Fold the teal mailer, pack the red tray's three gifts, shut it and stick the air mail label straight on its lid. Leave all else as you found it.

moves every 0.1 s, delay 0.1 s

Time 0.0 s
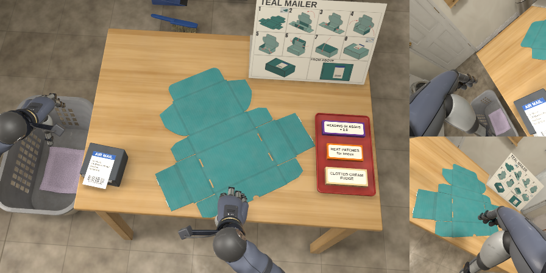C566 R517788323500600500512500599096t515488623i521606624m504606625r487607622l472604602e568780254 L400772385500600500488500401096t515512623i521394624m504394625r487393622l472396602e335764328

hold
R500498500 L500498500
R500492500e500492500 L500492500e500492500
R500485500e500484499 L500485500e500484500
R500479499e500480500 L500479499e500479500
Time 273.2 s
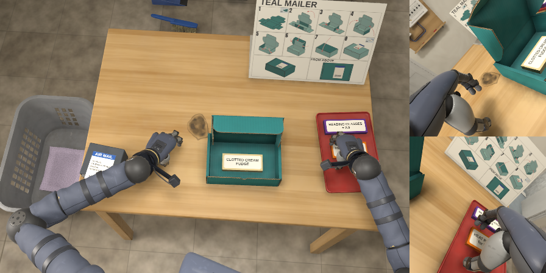C566 R612826383500600504499496600065t515506625i524586625m506587625r490540566l479539559e635788281 L478817380508598516455517413055t515488624i524419625m506418625r490460566l478461560e391775314

R530508521
R509503507
hold
hold
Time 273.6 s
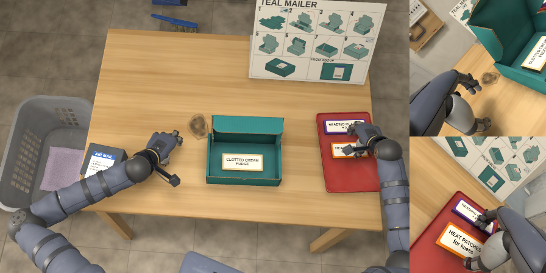C566 R627830392500600500498500600065t515506625i524586625m506587625r490540566l479539559e632788289 L478817381508599515455517413055t515488624i524419625m506418625r490460566l478461560e391775314

R498501500500500500500
hold
R498502511
R495504529
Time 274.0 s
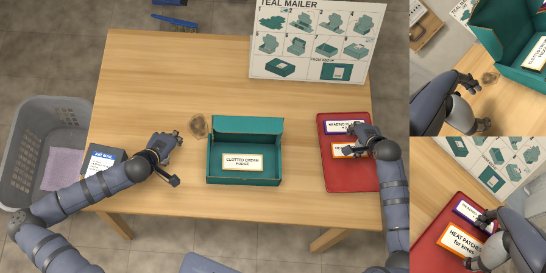C566 R626830392500600500498500600065t515506625i524586625m506587625r490540566l479539559e632788289 L478817380508598515455517413055t515488624i524419625m506418625r490460566l478461560e391775314

R492506542
R491508546
R493511537
R496516521
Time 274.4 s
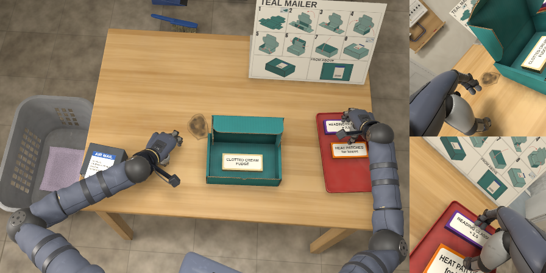C566 R624833408500600500498500600065t515506625i524586625m506587625r490540566l479539559e622789305 L478817381508598515455517413055t515488624i524419625m506418625r490460566l478461560e391775314

R499519508
R500517502
R500512500
hold
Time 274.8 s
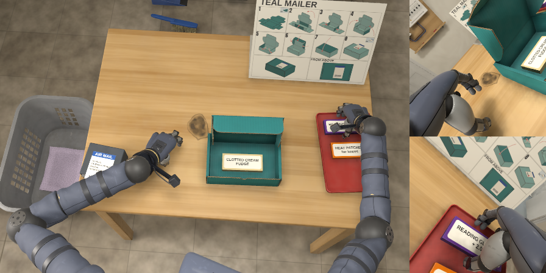C566 R623840414500600500498500600065t515506625i524586625m506587625r490540566l479539559e616790311 L478817380508598515455517413055t515488624i524419625m506418625r490460566l478461560e391775314

hold
hold
hold
Rt500507500i500492500m500492500
Rt500511500i500488500m500488500
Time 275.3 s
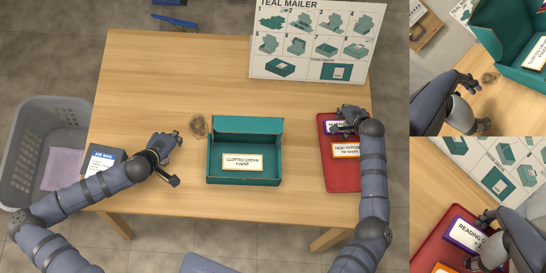C566 R623841414500600500498500600065t515506625i524586625m506587625r490540566l479539559e615790311 L478817380508598515455517413055t515488624i524419625m506418625r490460566l478461560e391775314

Rt500511500
Rt500503500i500495500m500495500
Ri499500500m500500499
Rt500506499i499498500m500498499r500500498l500501499
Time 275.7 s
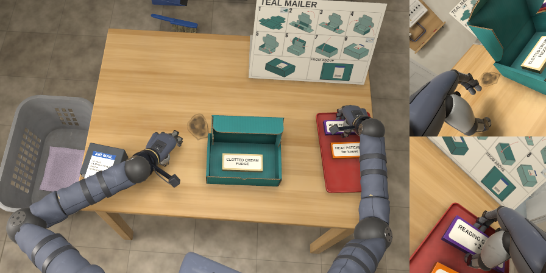C566 R623841414500600500498500600049t515513625i524577626m506577626r490540566l479539559e615790311 L478817380508598515455517413055t515488624i524419625m506418625r490460566l478461560e391775314

Rt501511498i499496499m500496498r500500497l500500497
Ri500495499m500495499l501500497
R500493500t501512499i500493499m500493499r500500497l501500497
R500481500r500500497l501501498
R496474495l500500498
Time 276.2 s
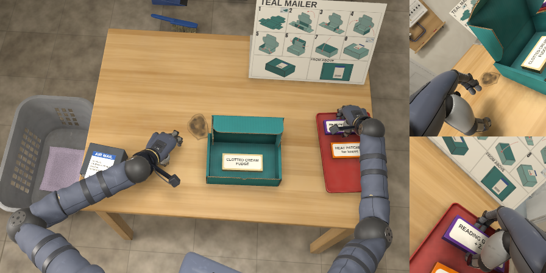C566 R623840414500600500498500600047t515515624i524577625m506577625r490540563l479539556e616790311 L478817380508598515455517413055t515488624i524419625m506418625r490460566l478461560e391775314

R487476485501501500500r500500497l500500498
R477481473502501500500
R468485462502501501500r500500497l500501498
R462486455503502501500e523506461
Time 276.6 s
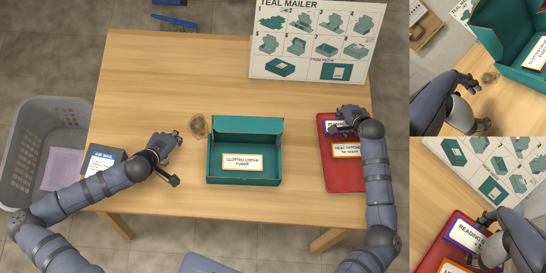C566 R617830408500600502499498600047t515514625i524576625m507576625r491540560l479539554e622791303 L478817380508598515455517413055t515488624i524419625m506418625r490460566l478461560e391775314

R459485452503502501500
R457485451503501501500r499501499l500501499
R458485451503501501500
R459486451502502500500
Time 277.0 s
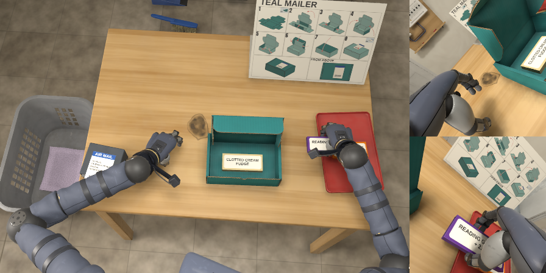C566 R600824388500600507501493600047t515514625i524576625m507576625r490540558l479540552e630793287 L478817380508598515455517413055t515488624i524419625m506418625r490460566l478461560e391775314

R460486453502502500500r500501499l500501499
R460489456502501501500
R462492460502501500500
R461496471502501500500r500502499
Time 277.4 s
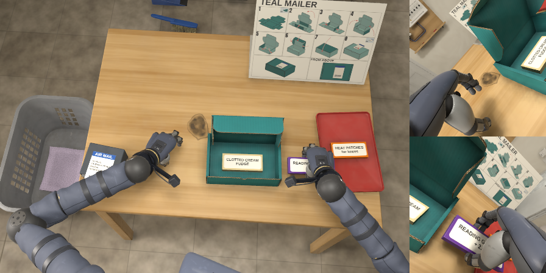C566 R582818368500599512504488599047t515514625i524576625m507576625r490541557l478542551e632794279 L478817380508598515455517413055t515488624i524419625m506418625r490460566l478461560e391775314

R457499488
R454500500
R452500505
R463500504
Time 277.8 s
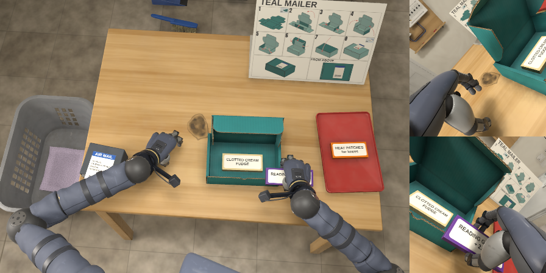C566 R563817361500599514505486599047t515514625i524576625m507576625r490543556l478542551e623803285 L478817380508598515455517413055t515488624i524419625m506418625r490460566l478461560e391775314

R482499501
hold
hold
hold
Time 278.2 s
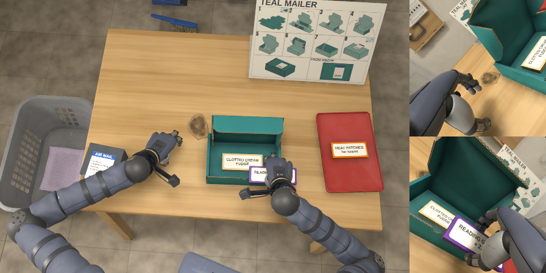C566 R553816362500599514504486599047t515514625i524576625m507576625r490543556l478542551e614807292 L478817380508598515455517413055t515488624i524419625m506418625r490460566l478461560e391775314

hold
R500500500
R500501500
hold
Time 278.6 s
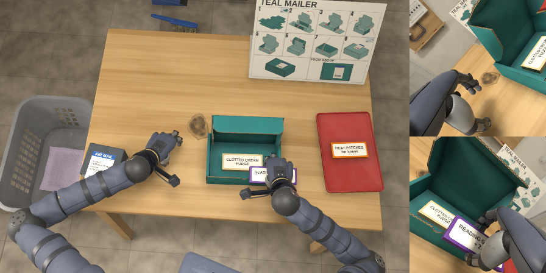C566 R553817362500599514504486599047t515514625i524576625m507576625r490543556l478542551e614807292 L478817380508598515455517413055t515488624i524419625m506418625r490460566l478461560e391775314

hold
hold
R485499505
R470500510
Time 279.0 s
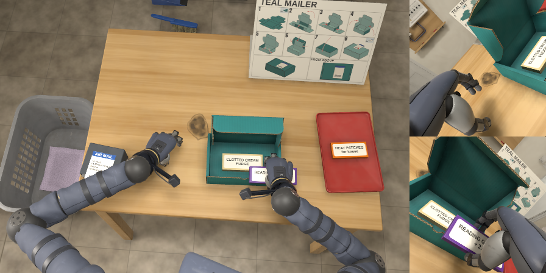C566 R553817362500599514505486599047t515514625i524576625m507576625r490543556l478542551e614807292 L478817380508598515455517413055t515488624i524419625m506418625r490460566l478461560e391775314

R464500512
R465500513
R469501518502500499500e473500521
R475505522
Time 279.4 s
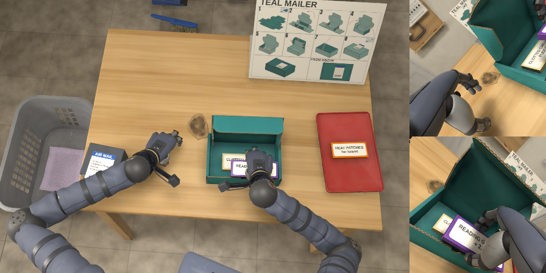C566 R538817368500599514504486599047t515514625i524576625m507576625r490543556l478542551e601811302 L478817380508598515455517413055t515488624i524419625m506418625r490460566l478461560e391775314

R486512524
R495520522
R499525517497500501500
R501528511493500501500
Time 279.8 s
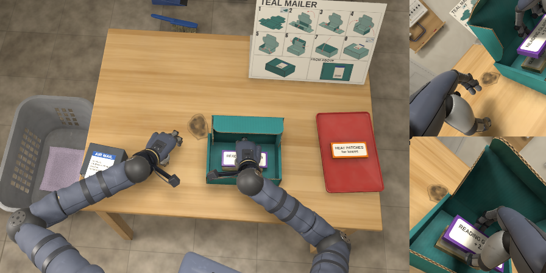C566 R532824378501599514504486599047t515514625i524576625m507576625r490543556l478542551e594810307 L478817380508598515455517413055t515488624i524419625m506418625r490460566l478461560e391775314

R501527507492500501500
R500524505492500500500
R500518503494500500500
R500512502497500500500
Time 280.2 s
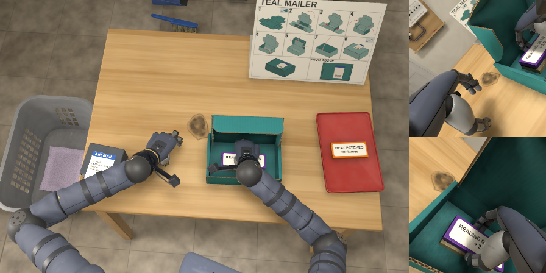C566 R533835381501600502504498600047t515514625i524576625m507576625r490543556l478542551e592812307 L478817380508598515455517413055t515488624i524419625m506418625r490460566l478461560e391775314

R500506501
hold
hold
hold
R501501500499500500500t500506500i500497500m500497500
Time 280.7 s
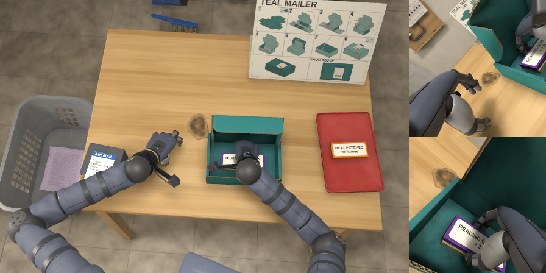C566 R533837381500600500504500600047t515514625i524576625m507576625r490543556l478542551e591812307 L478817380508598515455517413055t515488624i524419625m506418625r490460566l478461560e391774314

Rt500501500i500500501m500499500
Rt500498500i500502500m500502500
Rt500497500i500503500m500503500
R500501499t500496500i500504500m500504500
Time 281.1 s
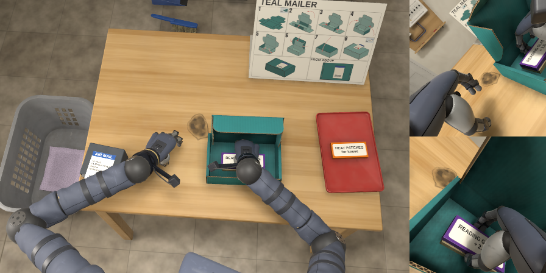C566 R533837381500600500504500600050t515512625i524578626m507578625r490543556l478542551e591812307 L478817380508598515455517413055t515488624i524419625m506418625r490460566l478461560e391775314

Rt500493500i500508500m500508500r500499502l500499501
Rt500495500r500497503l501497503
Rr500498506l500499504
Rm500502500r500499504l500499503
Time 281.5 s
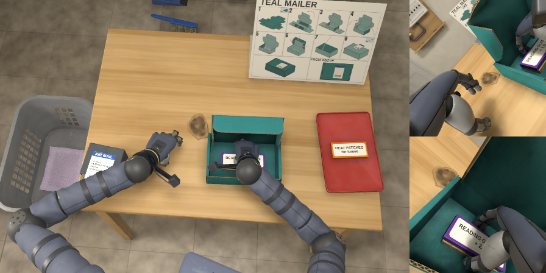C566 R533837381500600500504500600064t515506625i524585626m507585625r490541558l478540553e591812307 L478817380508598515455517413055t515488624i524419625m506418625r490460566l478461560e391775314

Ri500501500r500500503l500501504
R500493499502500500500r500500502l501499504
R500481497506500500500t500501500r500500502l501499504
R500472494509500500500r500500502e508496501
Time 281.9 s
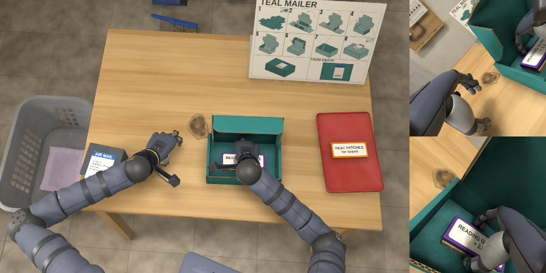C566 R533835381500600502504498600066t515506625i524587626m507586625r490540563l479540558e591812307 L478817380508598515455517413055t515488624i524419625m506418625r490460566l478461560e391774314

R500468491510500500500r500500502
R501469487508500500500r500500502
R501472482505500500500r500500502
R508479476501500500500
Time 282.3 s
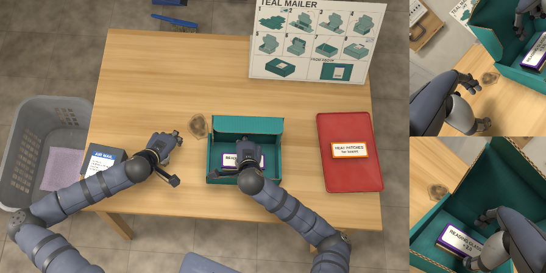C566 R533822377501599515504485599065t515507625i524587626m507586625r490540565l479539559e595811307 L478817380508598515455517413055t515488624i524419625m506418625r490460566l478461560e391775314

R521488473498500500500
R536495474
R550498478e547490469
R558500483
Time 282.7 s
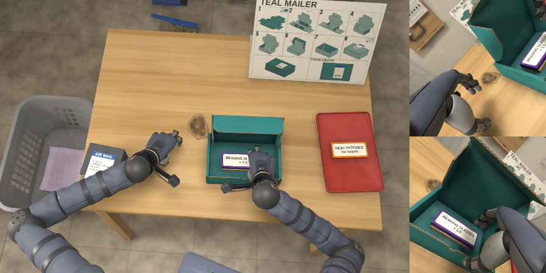C566 R544817365500599515504485599065t515507625i524587626m507586625r490540566l479539559e603810301 L478817380508598515455517413055t515488624i524419625m506418625r490460566l478461560e391775314

R561500488
R560501495499500500500
R559503504498499500500
R557507515498499499500
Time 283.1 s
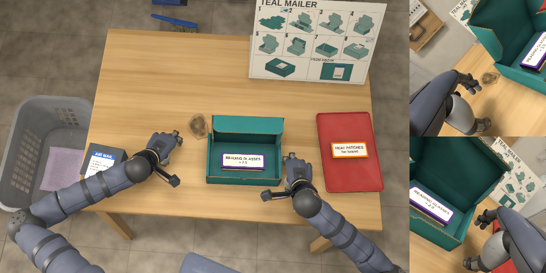C566 R570817361500599513504487599065t515507625i524587626m507586625r490540566l479539559e626801283 L478817380508598515455517413055t515488624i524419625m506418625r490460566l478461560e391775314

R555511526497499499500
R553513533496498500500
R553513536496498500500
R553513535496499500500
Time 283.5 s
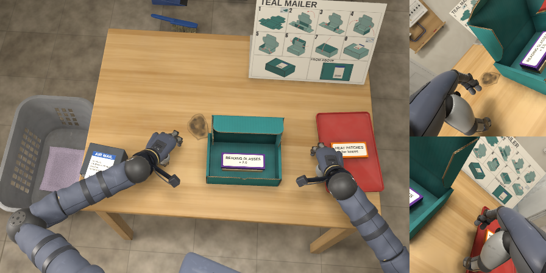C566 R595822372500600508501492600065t515507625i524587626m507586625r490540566l479539559e635790275 L478817380508598515455517413055t515488624i524419625m506418625r490460566l478461560e391775314

R553513535496499500500
R553514535496498500500
R552514535496498499500
R539511527498498499500
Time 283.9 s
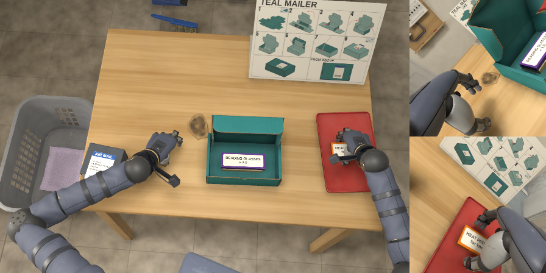C566 R619828387499600501499499600065t515507625i524587626m507586625r490540566l479539559e634788282 L478817380508598515455517413055t515488624i524419625m506418625r490460566l478461560e391775314

R518505512
R503502502500500499500
hold
hold
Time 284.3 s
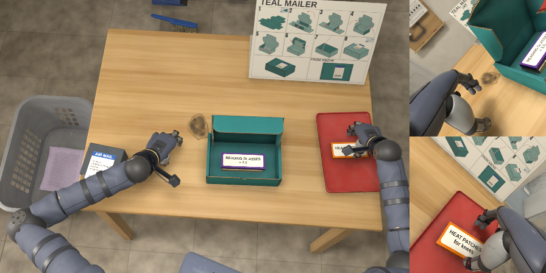C566 R626830392500600500498500600065t515507625i524587626m507586625r490540566l479539559e632788289 L478817380508598515455517413055t515488624i524419625m506418625r490460566l478461560e391775314

hold
R500515500
R500528500
R499528500
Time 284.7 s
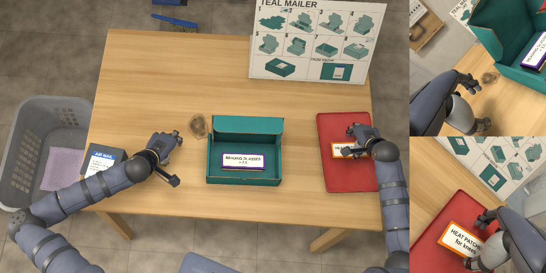C566 R626834392500600500498500600065t515507625i524587626m507587625r490540566l479539559e632789289 L478817380508598515455517413055t515488624i524419625m506418625r490460566l478461560e391775314

R500519500
R500510500
R500503499
hold
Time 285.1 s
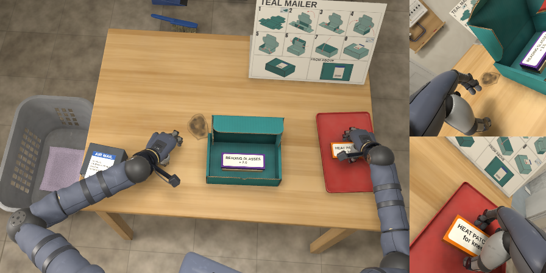C566 R626841392500600500498500600065t515507625i524587626m507587625r490540566l479539559e630792288 L478817380508598515455517413055t515488624i524419625m506418625r490460566l478461560e391775314

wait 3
Rt500507500i500493500m500492500
Rt500511500i500489500m500488500
Rt500511500i500489500
Rt500498500i500495500m499500500
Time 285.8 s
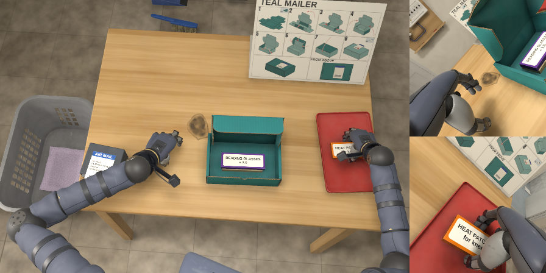C566 R626841392500600500498500600054t515512625i524581626m507580626r490540566l479539559e630792288 L478817380508598515455517413055t515488624i524419625m506418625r490460566l478461560e391775314

Rt500503499i499500499m499499499
Rt500509499i499499499m500497499r500500498l500500498
Rt501514498i499497499m500494498r500500497
Rt501512499i500495500m500494499l501500497
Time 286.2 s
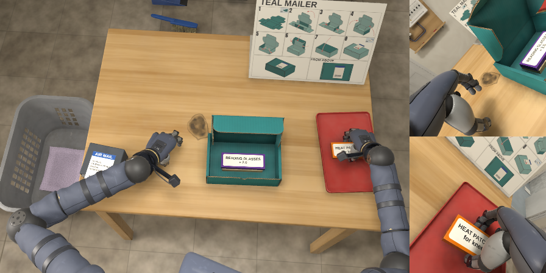C566 R626841392500600500498500600052t515512624i524580625m506579625r490540565l479539558e630792288 L478817380508598515455517413055t515488624i524419625m506418625r490460566l478461560e391775314

R500493500t501512499i500493500m500492499r500500497
R500481500r500500497l501501497
R494473496
R482475488501501501500t500512499r500500497l500500498
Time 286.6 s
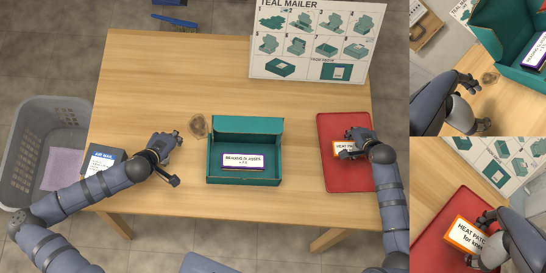C566 R626836392500600500498500600051t515512624i524578626m507578626r490540561l479540555e630791288 L478817380508598515455517413055t515488624i524419625m506418625r490460566l478461560e391775314

R469479479502501501500i499495499r500500497l500500498
R457481471503501500500e512494477
R450481466504502500500
R447482464504502501500r499501498l500501498
